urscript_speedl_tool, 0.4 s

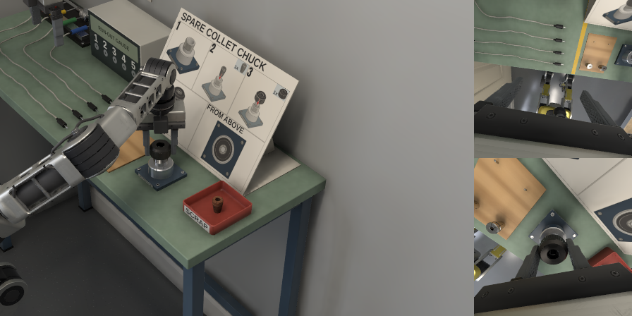R -126 1144 1441, 0 100 0, 99 0 13, 49. L -405 955 1641, 0 100 0, 59 0 -81, 110. Base. Camera 1221, 3 63 78, 100 -5 0

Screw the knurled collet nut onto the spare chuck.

speedl(in_tool([0.000, 0.000, 0.000, 0.00, 0.00, 0.01]), a=5) # right
rq_move(106) # right
speedl(in_tool([0.000, 0.000, 0.000, 0.00, 0.00, 0.00]), a=5) # left
rq_move(0) # left
set_base([0.000, 0.000, 0.000])
